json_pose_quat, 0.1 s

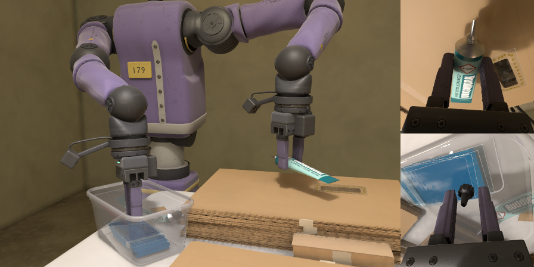R 405 125 47, 10 8 -99, -71 -69 -13, 23. L 237 362 109, -1 -2 -100, -82 57 0, 28. Camera 957 448 284, -93 -34 -17, -34 94 -2
{"right": {"position": [0.405, 0.125, 0.047], "rotation": [0.058, -0.919, 0.389, -0.031], "gripper": 0.023}, "left": {"position": [0.237, 0.362, 0.109], "rotation": [0.008, 0.464, -0.886, 0.005], "gripper": 0.028}}

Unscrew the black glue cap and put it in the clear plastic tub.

{"right": {"position": [0.404, 0.124, 0.060]}, "left": {"position": [0.237, 0.362, 0.101], "rotation": [0.007, 0.464, -0.886, 0.004], "gripper": 0.025}}
